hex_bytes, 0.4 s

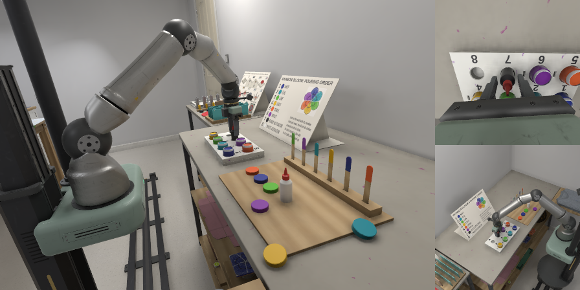R 40 318 1061, 0 100 0, 36 0 -93, 44. Base. Camera 383, -4 33 94, 99 11 0

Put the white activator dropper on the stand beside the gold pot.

7CC95741C80080080098C800800800
